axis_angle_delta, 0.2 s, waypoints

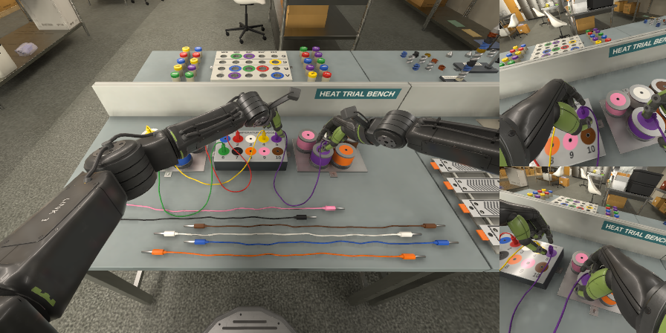R 589 -219 116, 9 45 -89, 99 -8 6, 17, tips 15 25 125, 15 69 126, 7 45 77, -9 40 67, -21 39 60. L 653 -102 115, 7 -47 -88, -100 -8 -3, 16, tips 15 -25 124, 15 -68 125, 6 -44 76, -10 -40 66, -21 -39 60. Base. Head 0 50. Camera 103 -3 590, 64 0 -77, 0 -100 0

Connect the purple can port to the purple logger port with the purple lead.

right position: -1.2 -0.1 0.4; rotation: -1.00 0.01 0.00 5.6; gripper: 1.7; thumb: 0.0 -0.1 0.0; index: 0.0 0.0 0.0; middle: 0.0 -0.1 -0.1; ring: -0.1 0.0 -0.1; little: -0.1 0.0 -0.1
left position: -2.1 4.7 0.7; rotation: 1.00 -0.02 -0.07 8.5; gripper: 1.6; thumb: 0.0 0.0 0.0; index: 0.0 0.0 0.0; middle: 0.0 0.0 -0.1; ring: 0.0 0.0 -0.1; little: 0.0 0.0 0.0
base: 0.0 0.0 0.0
